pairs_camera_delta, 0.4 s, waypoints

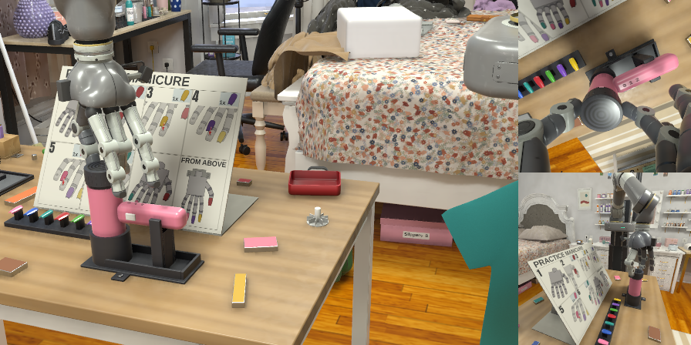R -252 -12 1139, 1 93 36, 66 26 -71, 51, tips 0 -42 176, 30 95 176, 0 32 178, -30 94 176. Base. Camera 558, -2 -94 -35

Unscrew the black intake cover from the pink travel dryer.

position x=-1 y=+3 z=+2 rotation rx=+0.6 ry=+0.0 rz=+0.6 grip=-15 thumb thumb_x=+0 thumb_y=+25 thumb_z=-7 index index_x=+0 index_y=+1 index_z=+0 middle middle_x=+0 middle_y=-41 middle_z=-17 ring ring_x=+0 ring_y=+0 ring_z=+0 | base forward=+0 left=+0 turn_left=+0.0
